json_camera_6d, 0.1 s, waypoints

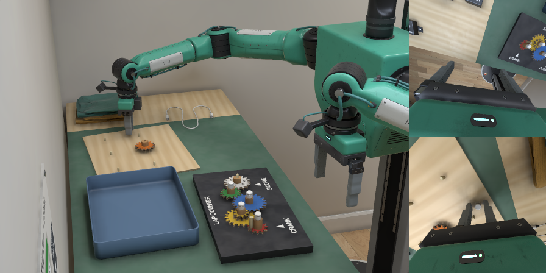R -254 -24 1982, 1 90 43, 5 -43 90, 28. L 255 95 1150, 1 91 42, -33 -39 86, 110. Base. Camera 1630, -1 -91 -42
{"right": {"position": [-0.254, -0.024, 1.982], "rotation": [-0.999, -0.018, 0.050, 0.053, -0.426, 0.903], "gripper": 0.028}, "left": {"position": [0.255, 0.095, 1.150], "rotation": [-0.945, 0.149, -0.291, -0.326, -0.394, 0.859], "gripper": 0.110}, "base": [0.000, 0.000, 0.000]}

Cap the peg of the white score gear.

{"right": {"position": [-0.254, -0.026, 1.982], "rotation": [-0.999, -0.018, 0.048, 0.052, -0.426, 0.903], "gripper": 0.000}, "left": {"position": [0.256, 0.096, 1.150], "rotation": [-0.945, 0.149, -0.291, -0.326, -0.394, 0.859], "gripper": 0.110}, "base": [0.000, 0.000, 0.000]}
